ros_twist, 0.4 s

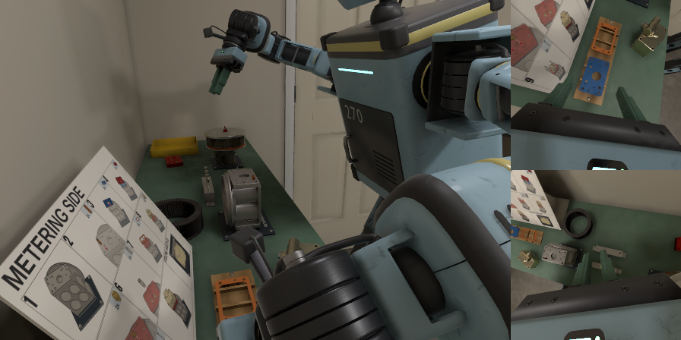R 458 -218 1172, 46 26 -85, 44 -90 -4, 17. L 477 472 953, 7 -64 -77, -99 -10 0, 79. Base. Camera 532 753 1276, -18 -92 -35, -98 20 -3

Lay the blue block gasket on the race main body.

right_twist: {linear: {x: 0.029, y: -0.129, z: 0.081}, angular: {x: 0.07, y: -0.27, z: 0.22}}
right_gripper: {position: 0.017}
left_twist: {linear: {x: 0.002, y: 0.040, z: -0.055}, angular: {x: -0.01, y: 0.00, z: -0.18}}
left_gripper: {position: 0.079}
cmd_vel: {linear: {x: 0.000, y: 0.000}, angular: {z: 0.000}}
